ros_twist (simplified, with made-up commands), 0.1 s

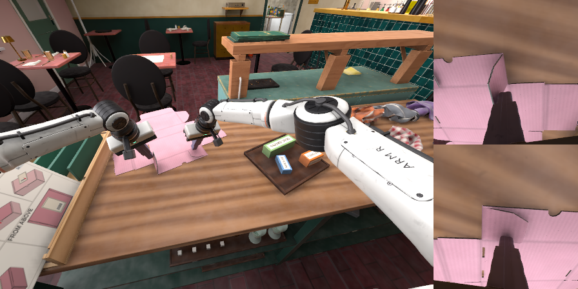R 694 -31 25, 39 25 -89, -29 95 14, 0. L 640 148 62, 38 -6 -92, -29 94 -18, 0. Base. Head -12 42. Camera 151 -17 517, 73 -16 -67, -21 -98 0

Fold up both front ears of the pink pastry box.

right_twist: {linear: {x: 0.000, y: 0.000, z: 0.000}, angular: {x: 0.00, y: 0.00, z: 0.00}}
right_gripper: {position: 0.000}
left_twist: {linear: {x: 0.038, y: -0.121, z: -0.093}, angular: {x: 0.11, y: 0.02, z: -0.01}}
left_gripper: {position: 0.000}
cmd_vel: {linear: {x: 0.000, y: 0.000}, angular: {z: 0.00}}
head: {pan: 0.00, tilt: 0.00}
